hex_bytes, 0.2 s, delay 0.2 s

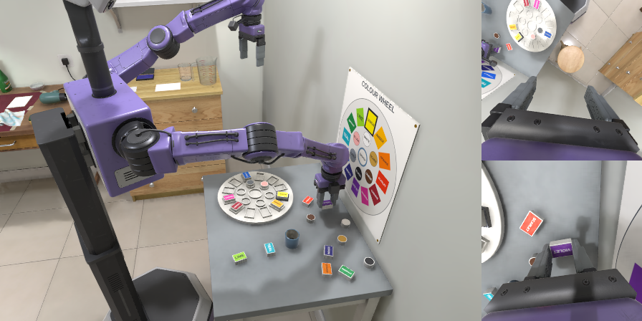R 288 819 860, 1 100 0, 99 -1 17, 40. L 30 397 1187, 0 100 0, -55 0 84, 94. Base. Camera 864, -2 59 81, 100 3 0

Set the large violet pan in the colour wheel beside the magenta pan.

8F25CD7F480080988C9AF800800800800800800000800800800
